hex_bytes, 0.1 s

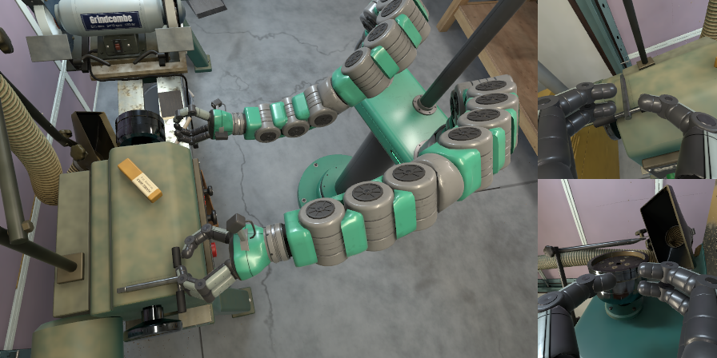R -164 732 481, -98 -11 -17, -10 99 -6, 22, tips 0 -20 129, 12 19 130, -12 19 130. L -84 568 105, -94 29 -18, -5 40 92, 22, tips 0 20 129, 12 -19 131, -12 -19 131. Camera 897, 9 90 42, 99 -10 0

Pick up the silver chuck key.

85081A7C572E82C827CF28008008008008008008008008007D87E87CB7F27DA8DBD23800800800800800800800800800
